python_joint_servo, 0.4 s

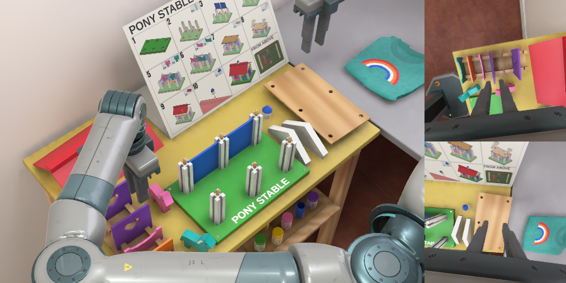R joints 90 52 -83 103 -89 97 -121, 598 -312 914, 0 0 -100, -13 -99 0, 37. L joints 96 52 -97 108 93 -87 -39, 579 292 885, 0 -1 -100, 100 -8 0, 21. Torso joints 618. Base. Camera -26 666 1908, 45 -44 -78, -70 -71 0
right.servo_j([1.563, 0.900, -1.445, 1.805, -1.551, 1.688, -2.107])
right.gripper.move(0.037)
left.servo_j([1.681, 0.901, -1.688, 1.885, 1.630, -1.511, -0.678])
left.gripper.move(0.021)
torso.move(0.618)
base.move(0.000, 0.000, 0.000)

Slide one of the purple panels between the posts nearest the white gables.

right.servo_j([1.563, 0.900, -1.446, 1.805, -1.552, 1.688, -2.107])
left.servo_j([1.624, 0.958, -1.706, 1.870, 1.572, -1.474, -0.746])
